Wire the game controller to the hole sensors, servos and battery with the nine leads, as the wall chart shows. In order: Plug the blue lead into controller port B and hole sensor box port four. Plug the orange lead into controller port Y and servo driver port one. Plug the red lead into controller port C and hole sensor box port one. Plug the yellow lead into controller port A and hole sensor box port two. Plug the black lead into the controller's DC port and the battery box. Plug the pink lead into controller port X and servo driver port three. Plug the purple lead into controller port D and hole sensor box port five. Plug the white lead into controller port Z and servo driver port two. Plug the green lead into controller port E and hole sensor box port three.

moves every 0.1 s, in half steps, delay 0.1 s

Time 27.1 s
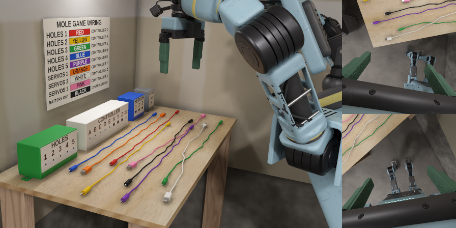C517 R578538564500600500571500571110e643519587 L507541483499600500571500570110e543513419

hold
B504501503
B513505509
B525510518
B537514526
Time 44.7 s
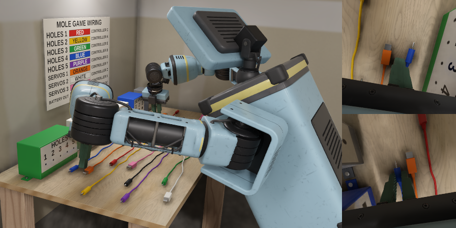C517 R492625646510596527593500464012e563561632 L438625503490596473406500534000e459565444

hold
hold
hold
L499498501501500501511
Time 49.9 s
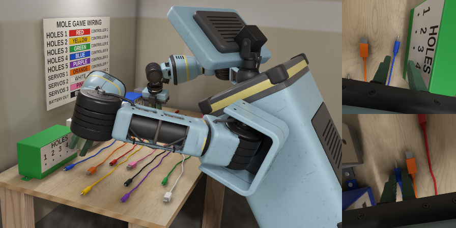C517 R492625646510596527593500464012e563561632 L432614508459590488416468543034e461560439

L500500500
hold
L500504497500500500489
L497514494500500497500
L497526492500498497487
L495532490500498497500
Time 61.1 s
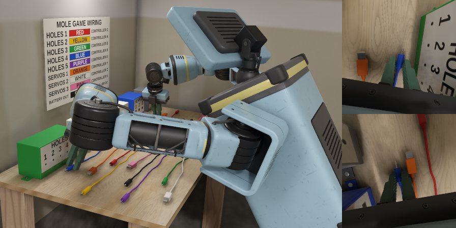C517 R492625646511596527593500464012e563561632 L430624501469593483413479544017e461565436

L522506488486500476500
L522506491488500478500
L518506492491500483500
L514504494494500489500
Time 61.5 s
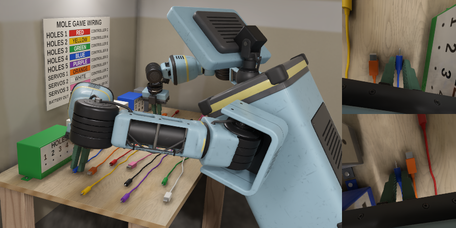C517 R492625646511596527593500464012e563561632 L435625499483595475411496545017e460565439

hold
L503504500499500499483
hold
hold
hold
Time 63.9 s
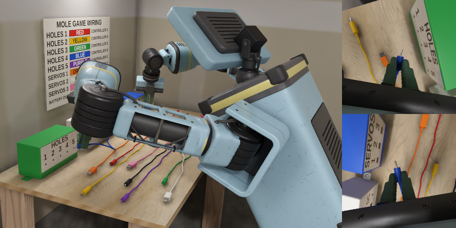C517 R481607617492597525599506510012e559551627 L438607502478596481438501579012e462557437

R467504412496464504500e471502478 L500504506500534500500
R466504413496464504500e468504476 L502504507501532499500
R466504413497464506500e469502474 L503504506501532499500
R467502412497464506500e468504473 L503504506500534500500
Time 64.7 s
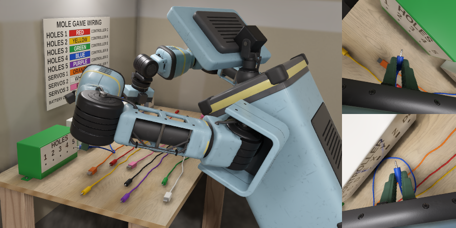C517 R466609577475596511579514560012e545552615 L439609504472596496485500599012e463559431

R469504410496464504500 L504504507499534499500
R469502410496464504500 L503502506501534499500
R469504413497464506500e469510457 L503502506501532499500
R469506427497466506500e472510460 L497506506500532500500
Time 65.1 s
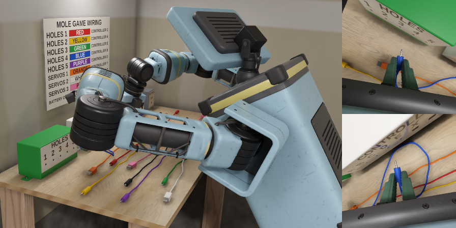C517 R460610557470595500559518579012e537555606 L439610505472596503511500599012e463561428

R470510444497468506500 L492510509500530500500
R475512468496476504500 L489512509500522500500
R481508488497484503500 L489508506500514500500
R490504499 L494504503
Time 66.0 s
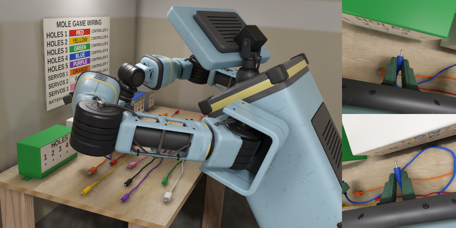C517 R452612545467594490535522591012e531560598 L437612507474596509534500594012e463563427

R490514507500498500500 L485512505
R483520509 L476520508
R481522512500498500500 L471522508
R482518511 L473516508500502500500e496502513
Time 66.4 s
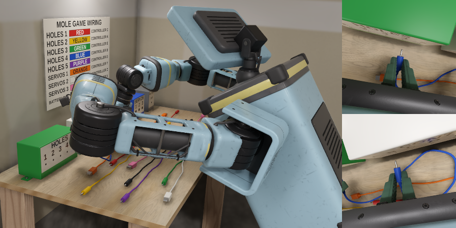C517 R450614546468594489535522591012e530562598 L434615508474596509534500594012e463564428

R482510508 L479508508e498496511
R478504509 L478500509500500500500
R473500511 L475500509
R472502512 L472500512
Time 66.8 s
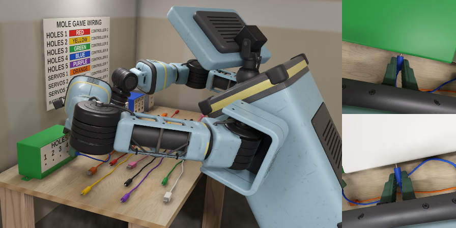C517 R446617548468594489534522591012e529564596 L429617510475596509535500594012e462564431

R475502512 L473502511
R476502511 L475502509
hold
hold
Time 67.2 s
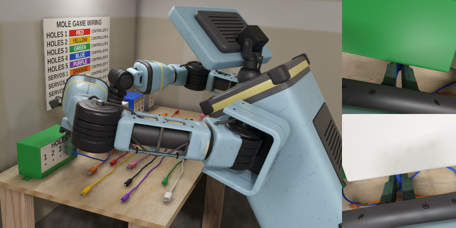C517 R444617549469594489534522592012e528566593 L427617510476597508535501594012e461565433

R494502503 L494502503
R503502500 L503502500
R506502500 L504500498
hold
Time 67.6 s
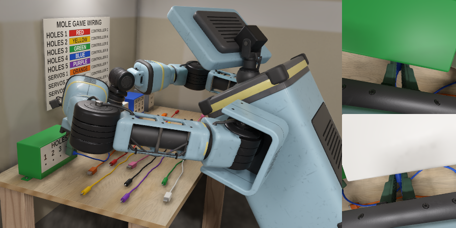C517 R444617549467594489534522591012e528565595 L427617510475596509535500594012e461564432

hold
R506500500500500497510 L503500500500500500510
hold
hold
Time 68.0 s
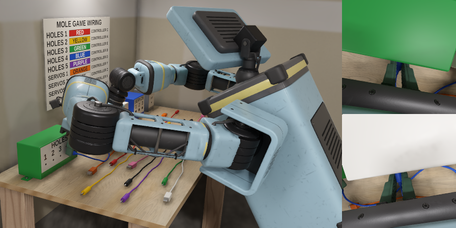C517 R444617549467594489534522592019e528565595 L427617510474596510535500594012e461565432

L501500499
hold
hold
hold
R501490501e503486500 L503490500e500500500
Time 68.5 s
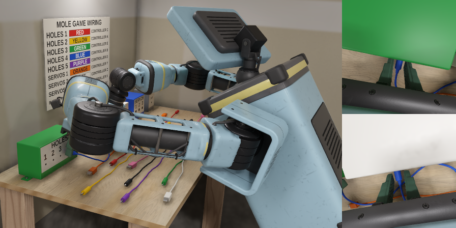C517 R445617548468594489534522591022e529565595 L427617510474596509535500594022e462565432

R506480503 L504480498e503490497
R515468511500502500500 L510468495500498500500
R523462519501506499512 L513460495499492501512
R527468536504516498500 L510468495499484501500
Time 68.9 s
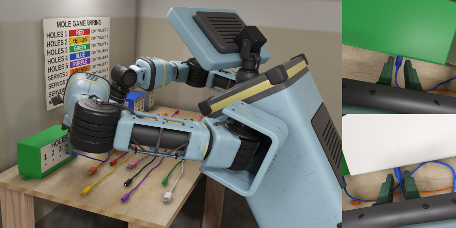C517 R446613549468594489534522591022e530562597 L428613510474596509534500594022e462563431

R531484551504524498500 L507484496499476501500
R535496565503530497500e530476541 L507496496499470501500
R538502571504534496500 L507502496499466501500
R536502572504534496500 L505502494500466503500
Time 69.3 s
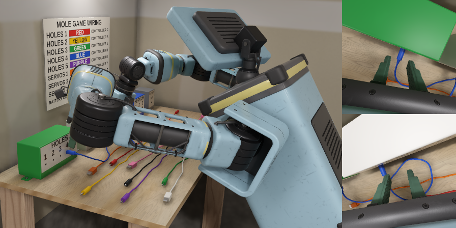C517 R453609560468595497549519585034e535557604 L430609509472596504518501598034e462560433

R536504572504534496500 L505504494500466503500
R536504572506534497500 L507504496497464503500
R539504572507534496500e532484530 L507504496497464503500
R539504572505534494500 L507504496500466503500
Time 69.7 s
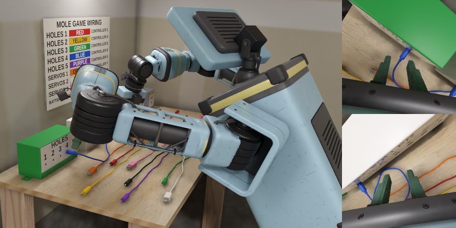C517 R461609576471595509570515569034e543554613 L432609508470595495491502600034e462559436

R538502571504534496500 L505502494500466503500
R538504571504534496500 L505504494499466501500e499490518
R539504572506534497500 L507504496499466501500
R539504572506534497500 L508502497500464503500
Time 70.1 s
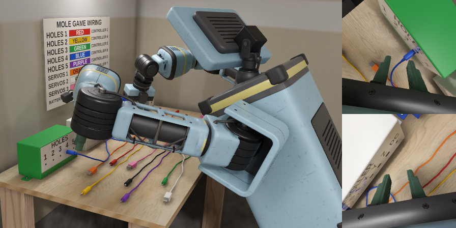C517 R469610592478596519586510549034e549553620 L433610506471595486465503594034e461558439

R539504569505534494500e526494519 L507502496500464503500
R538504571505534494500e526490516 L507504496497466503500
R538502571506534497500 L508504494497466503500
R541502571506534497500 L508502497500466503500
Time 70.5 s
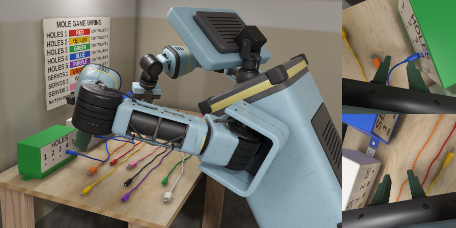C517 R478611608487595527597506525034e556551624 L435611506474594477441503581034e461558443

R541504571504534496500 L508502497500466503500
R539504569504534496500 L508504497499466501500
R539504569507534496500e523498513 L510506495499464501500e502488515
R540506568507534496500e520498511 L514506494499464501500e505476513
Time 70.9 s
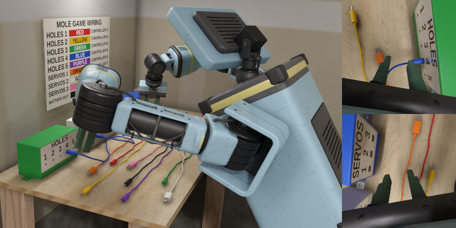C517 R487612624497594533600503500034e562552629 L437611505479593470422502562034e461558446

R539508564506534497500e519502512 L521508492499466504500e505484510
R535512560504532496500 L531514490499468504500
R529514551504530496500 L538518489499470501500
R522514537504524498500 L532516489500476500500
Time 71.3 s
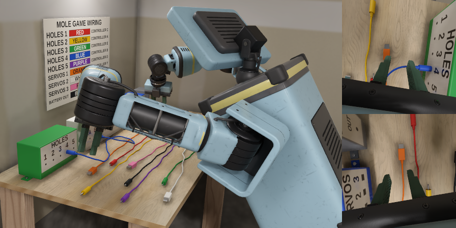C517 R495613638509593536597501474034e566553632 L442613503485592464408500540034e461555448

R515508525503514500500 L522510494500484500500
R506504511501506499500 L511504497
R501502501
hold
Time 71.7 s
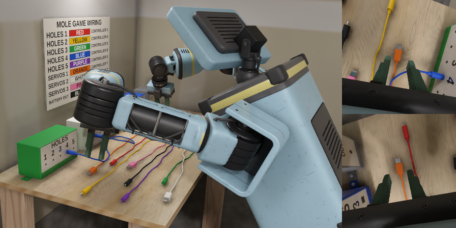C517 R498615644514592536593500462034e567555633 L447616502489592462404500527034e461556447

hold
R500508503500500500492 L501508499500500500492
R503518506 L501518496500498500500
R504526507 L500526492
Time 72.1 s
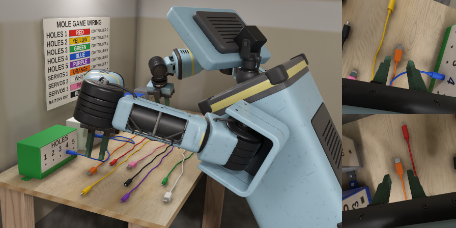C517 R498616644515592536593500462028e567555633 L447616502490592462404500527027e461556447

R506530508 L498530490501498501500
R505530510 L498528490
R505524510e504508504 L500524492
R503518506e504500501 L500518494
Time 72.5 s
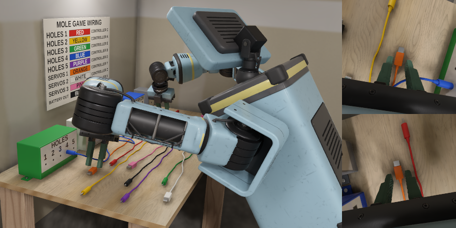C517 R499622646515592536593500462026e567558634 L447622500490592463403500526026e460559445

R500512503 L498512496
hold
hold
R500500500499500501474 L499502499500500500475
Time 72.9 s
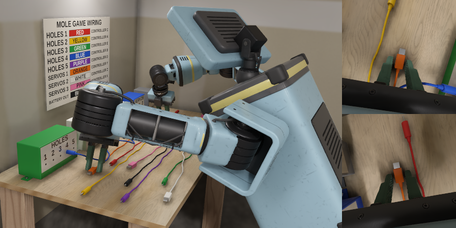C517 R500625647515592536593500462026e567558634 L447625499489592463403499526025e460561445

hold
R500500500500500500500
hold
hold
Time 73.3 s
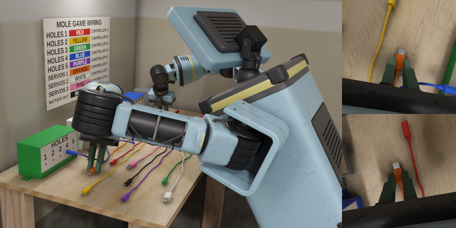C517 R500625647514592536593500462015e568559634 L447625499490592463403500526015e460561445

hold
R500490500 L500492500
R500478500 L500480500
R497462497500496500500 L500462506500504500500
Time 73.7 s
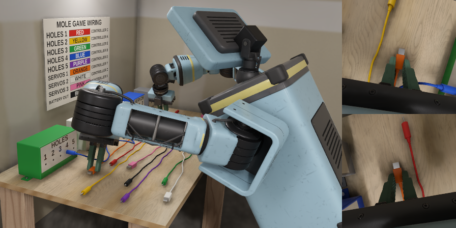C517 R500624647514592536593500462015e568558634 L447624499489592463403499526015e460560445

R496452493500492500500 L502450513500508500500
R488450483500486500500 L505450527499516499500
R482456475500476500500 L510454542497524500500e507470531
R478462471500470500500 L513462553499530501500e507472542
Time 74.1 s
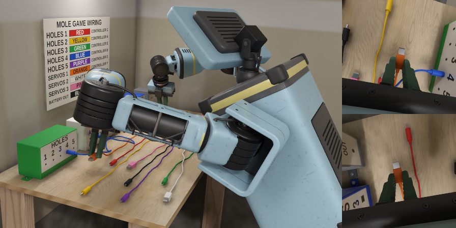C517 R498614644511592537596500470015e568555633 L448614503487592464406500535015e461556446

R476466470500468500500 L513466559500534500500e507476545
R478476471500466500500 L512476563500536500500
R481486477500466500500 L514486567500536500500
R485496484500466500500e506492500 L515498569500536500500
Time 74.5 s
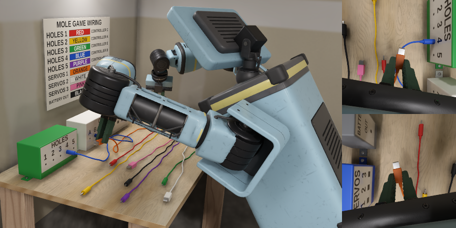C517 R493607638502592539600500495015e568551632 L450607516477592468418500558015e463551457

R487502485500466500500 L515502572500536500500
R488504486499468501500 L515504572500536500500
R488504486499468501500 L515504572500534500500
R488504486500466500500 L518504572500534500500
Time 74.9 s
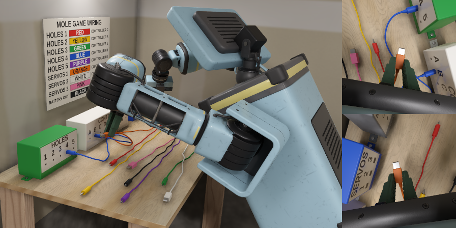C517 R490607635492592538598500521015e570550633 L453607532470592475437500578015e464551469

R488504486500466500500 L518504572501536501500
R488504486500466500500 L517504570503536500500
R488502486500466500500e510500504 L515504572500536500500
R487502485500466500500e509498503 L517504573500536500500e520500549
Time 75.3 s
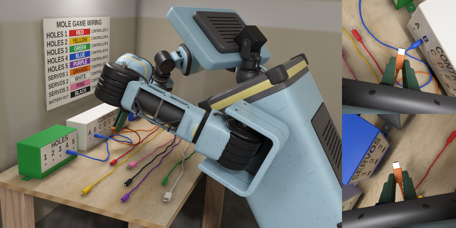C517 R488608632482592534589500546015e572552634 L457608548464592485460500592015e467552480

R488504486500468500500 L518502572500536500500
R490504485500468500500 L518502572500536500500
R488504483499466501500 L518506572500534500500
R490504485499466501500 L518504572501534501500
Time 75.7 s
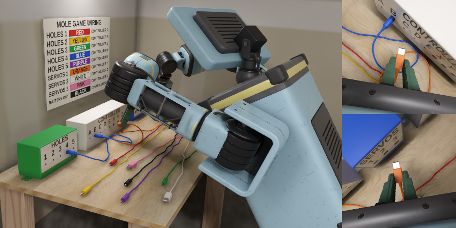C517 R485609628474592529575500567015e573553635 L460609564462592494487501599015e471553490

R490504485500466500500 L518502572501536501500
R488504483501466501500 L517504570500536500500
R488508486500468500500e503504503 L513508565500536500500
R486514492500468500500 L506514552501534499500
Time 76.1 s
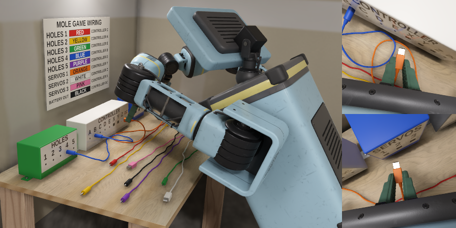C517 R483610625467592521555500584015e575555636 L464610580461592505514501599015e477556500

R481518496500470500500 L497518535501532499500
R486520500500478500500 L492518520501524501500
R490514502500486500500 L490514510501514501500
R496506502 L494508503500506500500
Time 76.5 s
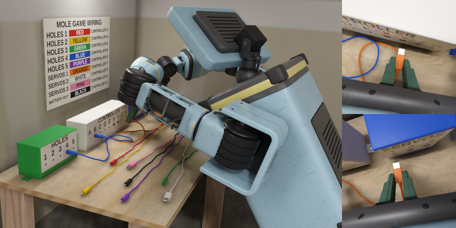C517 R479614624464592514538500593015e574557637 L463614587463592513534500594015e478559503

R497502500500498500500 L500502500500502500500
R500500500
L500500500
hold
hold
